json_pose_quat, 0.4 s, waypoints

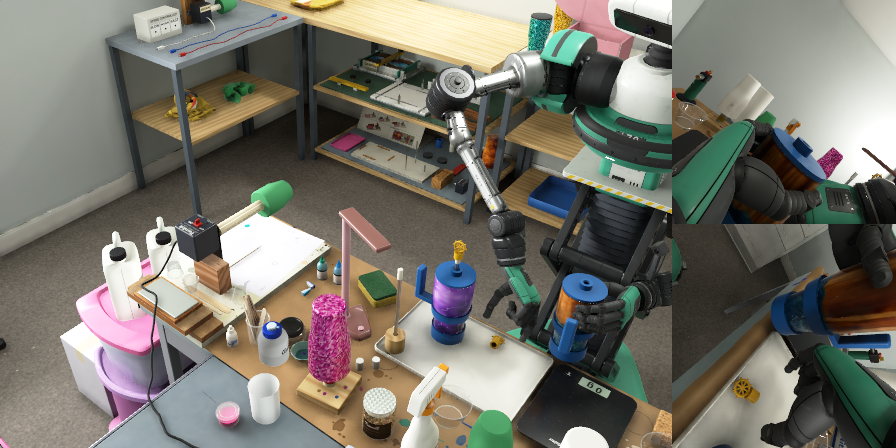R 501 -54 76, 43 -17 -88, -3 98 -21, 49, tips 15 4 124, 15 93 126, 6 43 74, -10 40 66, -21 39 60. L 450 61 179, 50 -86 -5, -85 -48 -23, 69, tips 36 -6 123, 20 -93 124, 3 -89 125, -14 -86 122, -29 -85 109. Base. Camera 1502 287 1051, -63 -51 -58, -63 78 0
{"right": {"position": [0.501, -0.054, 0.076], "rotation": [0.220, -0.038, 0.970, -0.098], "gripper": 0.049, "thumb": [0.015, 0.004, 0.124], "index": [0.015, 0.093, 0.126], "middle": [0.006, 0.043, 0.074], "ring": [-0.010, 0.040, 0.066], "little": [-0.021, 0.039, 0.060]}, "left": {"position": [0.450, 0.061, 0.179], "rotation": [0.273, 0.581, -0.432, 0.633], "gripper": 0.069, "thumb": [0.036, -0.006, 0.123], "index": [0.020, -0.093, 0.124], "middle": [0.003, -0.089, 0.125], "ring": [-0.014, -0.086, 0.122], "little": [-0.029, -0.085, 0.109]}, "base": [0.000, 0.000, 0.000]}

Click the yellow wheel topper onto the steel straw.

{"right": {"position": [0.500, -0.058, 0.065], "rotation": [0.360, -0.037, 0.931, -0.046], "gripper": 0.029, "thumb": [0.015, 0.016, 0.124], "index": [0.015, 0.073, 0.126], "little": [-0.021, 0.039, 0.059]}, "left": {"position": [0.444, 0.102, 0.185], "rotation": [0.272, 0.581, -0.433, 0.633], "gripper": 0.055, "thumb": [0.029, -0.066, 0.105], "index": [0.021, -0.053, 0.119], "middle": [0.004, -0.069, 0.122], "ring": [-0.013, -0.077, 0.122], "little": [-0.029, -0.084, 0.110]}}
